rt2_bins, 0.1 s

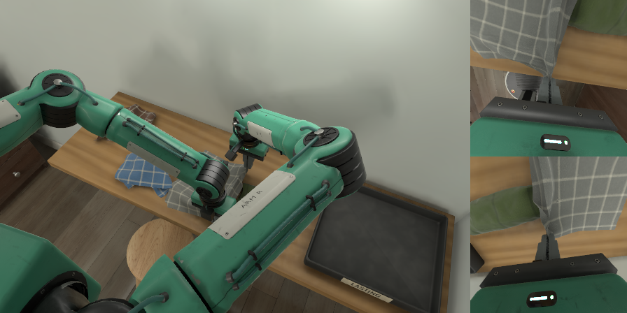R 666 -250 84, 0 -1 -100, 13 99 -1, 3. L 452 -216 85, -1 -1 -100, -14 -99 1, 2. Base. Camera 85 -393 927, 57 18 -80, 31 -95 0

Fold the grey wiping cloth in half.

0 130 130 130 128 125 127 243 129 132 130 128 128 126 251 128 128 128
